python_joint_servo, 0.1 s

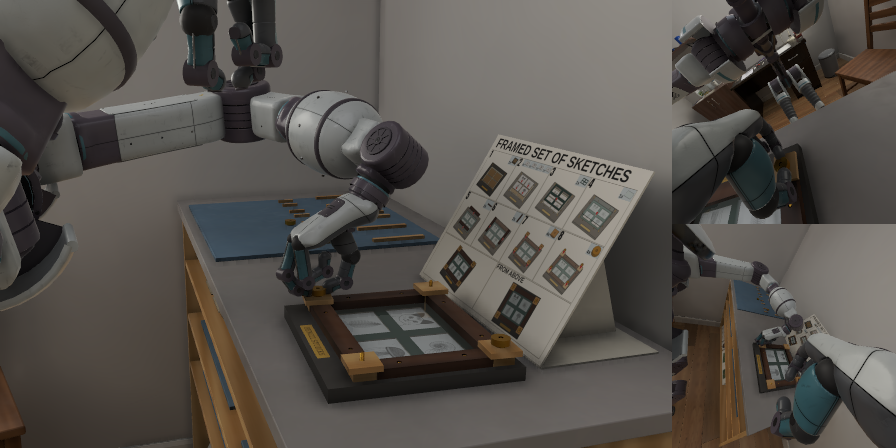R joints 139 98 -44 120 132 -103 -4, 342 -444 384, 0 0 -100, 71 71 0, 16, tips 24 32 133, 26 84 135, 8 55 93. L joints 134 16 -97 96 135 -90 -100, 564 -97 41, -2 0 -100, 100 6 -2, 7, tips 26 -39 133, 27 -76 135, 9 -56 79. Torso joints 282. Base. Camera 167 -1109 427, 38 89 -24, 92 -39 0
right.servo_j([2.435, 1.713, -0.762, 2.091, 2.305, -1.797, -0.066])
right.gripper.move(0.016)
right.move_thumb(0.024, 0.032, 0.133)
right.move_index(0.026, 0.084, 0.135)
right.move_middle(0.008, 0.055, 0.093)
left.servo_j([2.339, 0.287, -1.694, 1.676, 2.349, -1.579, -1.739])
left.gripper.move(0.007)
left.move_thumb(0.026, -0.039, 0.133)
left.move_index(0.027, -0.076, 0.135)
left.move_middle(0.009, -0.056, 0.079)
torso.move(0.282)
base.move(0.000, 0.000, 0.000)

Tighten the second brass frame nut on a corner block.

right.servo_j([2.433, 1.719, -0.767, 2.095, 2.305, -1.791, -0.071])
right.move_middle(0.009, 0.055, 0.093)
left.servo_j([2.335, 0.257, -1.695, 1.662, 2.334, -1.647, -1.836])
left.gripper.move(0.000)
left.move_thumb(0.028, -0.059, 0.123)
left.move_index(0.030, -0.056, 0.124)
torso.move(0.284)
